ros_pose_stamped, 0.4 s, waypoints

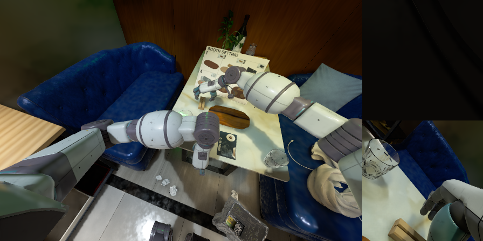R 845 27 806, 30 6 -95, -4 100 6, 68, tips 21 14 153, 30 103 155, 6 102 155. L 473 -9 767, 52 -2 -85, 84 16 51, 119, tips 21 14 152, 30 -130 154, 6 -130 154. Base. Camera 219 20 1347, 59 16 -79, 26 -97 0
right_pose: {position: {x: 0.8446, y: 0.0272, z: 0.8059}, orientation: {x: -0.014, y: 0.988, z: 0.030, w: 0.151}}
right_gripper: {position: 0.0681}
right_thumb: {thumb_x: 0.0214, thumb_y: 0.0139, thumb_z: 0.1532}
right_index: {index_x: 0.0297, index_y: 0.1025, index_z: 0.1549}
right_middle: {middle_x: 0.0059, middle_y: 0.1023, middle_z: 0.1546}
left_pose: {position: {x: 0.4730, y: -0.0089, z: 0.7668}, orientation: {x: 0.625, y: 0.731, z: 0.168, w: 0.216}}
left_gripper: {position: 0.1190}
left_thumb: {thumb_x: 0.0214, thumb_y: 0.0135, thumb_z: 0.1519}
left_index: {index_x: 0.0299, index_y: -0.1296, index_z: 0.1536}
left_middle: {middle_x: 0.0058, middle_y: -0.1301, middle_z: 0.1545}
base: {forward: 0.0000, left: 0.0000, turn_left: 0.000}

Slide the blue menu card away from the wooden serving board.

right_pose: {position: {x: 0.8446, y: 0.0274, z: 0.8053}, orientation: {x: -0.013, y: 0.988, z: 0.031, w: 0.152}}
right_thumb: {thumb_x: 0.0211, thumb_y: 0.0132, thumb_z: 0.1532}
right_index: {index_x: 0.0297, index_y: 0.1018, index_z: 0.1549}
right_middle: {middle_x: 0.0058, middle_y: 0.1027, middle_z: 0.1545}
left_pose: {position: {x: 0.4896, y: -0.1532, z: 0.7453}, orientation: {x: 0.645, y: 0.713, z: 0.204, w: 0.183}}
left_thumb: {thumb_x: 0.0213, thumb_y: 0.0135, thumb_z: 0.1519}
base: {forward: -0.0001, left: -0.0001, turn_left: 0.000}
